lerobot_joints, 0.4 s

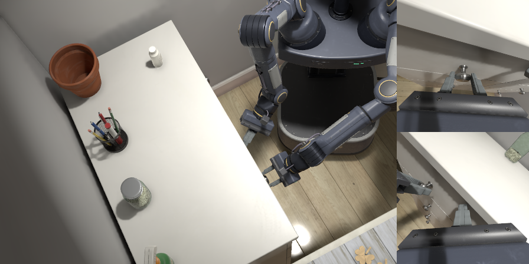R joints 2 46 -13 124 35 -54 130, 495 -348 856, 65 -49 -58, -23 -86 46, 0. L joints -10 100 53 42 125 -33 -17, 605 -269 795, 19 -69 -70, -84 -48 24, 38. Torso joints 523. Camera 1191 -209 2643, -38 -16 -91, -6 99 -14
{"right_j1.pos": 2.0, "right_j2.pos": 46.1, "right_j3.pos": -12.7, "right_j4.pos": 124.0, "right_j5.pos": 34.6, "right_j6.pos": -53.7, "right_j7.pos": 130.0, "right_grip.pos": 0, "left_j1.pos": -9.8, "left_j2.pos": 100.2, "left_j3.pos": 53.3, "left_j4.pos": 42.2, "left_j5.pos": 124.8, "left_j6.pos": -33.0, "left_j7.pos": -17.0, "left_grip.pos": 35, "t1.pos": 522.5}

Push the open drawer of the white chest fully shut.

{"right_j1.pos": 2.3, "right_j2.pos": 46.4, "right_j3.pos": -13.2, "right_j4.pos": 122.8, "right_j5.pos": 34.9, "right_j6.pos": -53.6, "right_j7.pos": 129.7, "right_grip.pos": 0, "left_j1.pos": -9.7, "left_j2.pos": 100.2, "left_j3.pos": 53.4, "left_j4.pos": 42.2, "left_j5.pos": 124.8, "left_j6.pos": -33.1, "left_j7.pos": -17.0, "left_grip.pos": 0, "t1.pos": 522.3}
